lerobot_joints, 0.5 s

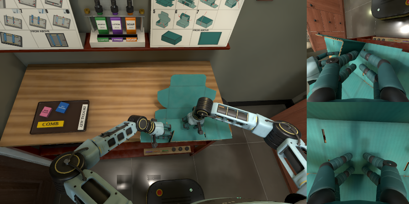R joints 65 18 -83 84 -114 86 153, 467 -31 796, 0 0 -100, -4 100 0, 22, tips 19 -20 130, 19 19 130, -19 17 130, -19 -16 129. L joints 72 59 -102 106 116 -40 -68, 417 108 819, -2 -69 -73, 2 73 -69, 2, tips 19 12 131, 19 -7 129, -19 -11 131, -19 11 131. Torso joints 676. Base. Camera 170 249 1637, 47 -9 -88, -7 -100 6
{"right_j1.pos": 64.5, "right_j2.pos": 18.3, "right_j3.pos": -83.5, "right_j4.pos": 83.7, "right_j5.pos": -113.9, "right_j6.pos": 85.6, "right_j7.pos": 152.9, "right_grip.pos": 20, "right_thumb_x.pos": 18.5, "right_thumb_y.pos": -19.7, "right_thumb_z.pos": 129.8, "right_index_x.pos": 18.6, "right_index_y.pos": 18.9, "right_index_z.pos": 129.6, "right_middle_x.pos": -18.6, "right_middle_y.pos": 17.0, "right_middle_z.pos": 129.5, "right_ring_x.pos": -18.6, "right_ring_y.pos": -15.9, "right_ring_z.pos": 129.4, "left_j1.pos": 72.3, "left_j2.pos": 58.8, "left_j3.pos": -102.1, "left_j4.pos": 105.6, "left_j5.pos": 116.1, "left_j6.pos": -39.7, "left_j7.pos": -67.5, "left_grip.pos": 2, "left_thumb_x.pos": 18.5, "left_thumb_y.pos": 11.5, "left_thumb_z.pos": 131.0, "left_index_x.pos": 18.6, "left_index_y.pos": -6.7, "left_index_z.pos": 129.5, "left_middle_x.pos": -18.6, "left_middle_y.pos": -11.2, "left_middle_z.pos": 131.3, "left_ring_x.pos": -18.6, "left_ring_y.pos": 10.7, "left_ring_z.pos": 131.3, "t1.pos": 675.9, "forward.pos": 0.0, "left.pos": 0.0, "turn_left.pos": 0.0}

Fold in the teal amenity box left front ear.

{"right_j1.pos": 64.1, "right_j2.pos": 18.4, "right_j3.pos": -83.8, "right_j4.pos": 83.4, "right_j5.pos": -114.2, "right_j6.pos": 85.1, "right_j7.pos": 152.7, "right_grip.pos": 22, "right_thumb_x.pos": 18.5, "right_thumb_y.pos": -20.6, "right_thumb_z.pos": 130.3, "right_index_x.pos": 18.6, "right_index_y.pos": 19.3, "right_index_z.pos": 130.1, "right_middle_x.pos": -18.6, "right_middle_y.pos": 19.3, "right_middle_z.pos": 130.0, "right_ring_x.pos": -18.6, "right_ring_y.pos": -20.0, "right_ring_z.pos": 130.1, "left_j1.pos": 78.0, "left_j2.pos": 51.0, "left_j3.pos": -108.8, "left_j4.pos": 108.7, "left_j5.pos": 105.3, "left_j6.pos": -34.2, "left_j7.pos": -50.4, "left_grip.pos": 9, "left_thumb_x.pos": 18.5, "left_thumb_y.pos": 12.0, "left_thumb_z.pos": 131.0, "left_index_x.pos": 18.6, "left_index_y.pos": -13.7, "left_index_z.pos": 131.7, "left_middle_x.pos": -18.6, "left_middle_y.pos": -11.6, "left_middle_z.pos": 130.9, "left_ring_x.pos": -18.6, "left_ring_y.pos": 10.7, "left_ring_z.pos": 131.3, "t1.pos": 675.1, "forward.pos": -0.1, "left.pos": -0.2, "turn_left.pos": 0.0}
